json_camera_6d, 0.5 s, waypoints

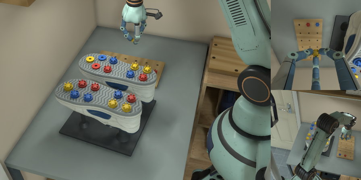R -3 -201 1197, -1 71 70, -73 47 -49, 17, tips 0 -17 146, 15 9 146, -14 8 147. Base. Camera 895, 1 -72 -70
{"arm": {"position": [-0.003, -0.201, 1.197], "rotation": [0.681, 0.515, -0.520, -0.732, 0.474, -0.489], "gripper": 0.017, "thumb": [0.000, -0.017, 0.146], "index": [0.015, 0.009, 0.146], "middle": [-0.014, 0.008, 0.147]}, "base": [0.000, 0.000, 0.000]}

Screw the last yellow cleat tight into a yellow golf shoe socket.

{"arm": {"position": [-0.112, -0.177, 1.111], "rotation": [0.998, 0.046, -0.035, -0.057, 0.698, -0.714], "gripper": 0.003, "thumb": [0.000, -0.014, 0.145], "index": [0.011, 0.007, 0.144], "middle": [-0.010, 0.005, 0.145]}, "base": [0.000, 0.000, 0.000]}
